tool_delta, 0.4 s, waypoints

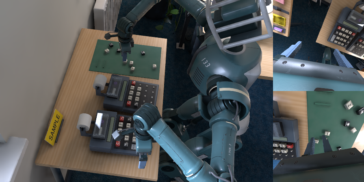R 8 1083 1058, 0 100 0, -18 0 98, 25. L 76 896 442, 0 100 0, -4 0 100, 110. Base. Camera 1963, 5 79 61, 100 -7 0

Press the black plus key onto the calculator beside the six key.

R531607510499500583500 L500501501 B500500500
